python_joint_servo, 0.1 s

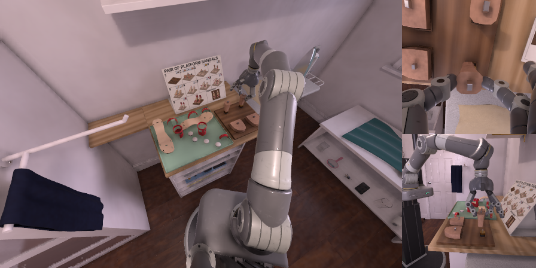R joints 2 53 4 53 -27 86 -63, 786 2 136, 2 3 -100, 78 62 3, 35, tips 0 -30 175, 30 95 176, 0 28 177, -30 95 176. Torso joints 814. Camera 11 167 757, 56 9 -82, 15 -99 0
arm.servo_j([0.041, 0.927, 0.070, 0.932, -0.465, 1.505, -1.100])
arm.gripper.move(0.035)
arm.move_thumb(0.000, -0.030, 0.175)
arm.move_index(0.030, 0.095, 0.176)
arm.move_middle(0.000, 0.028, 0.177)
arm.move_ring(-0.030, 0.095, 0.176)
torso.move(0.814)

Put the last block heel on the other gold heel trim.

arm.servo_j([0.043, 0.973, 0.056, 0.860, -0.457, 1.512, -1.050])
arm.gripper.move(0.020)
arm.move_thumb(0.000, -0.020, 0.173)
arm.move_index(0.030, 0.094, 0.177)
arm.move_middle(0.000, 0.011, 0.172)
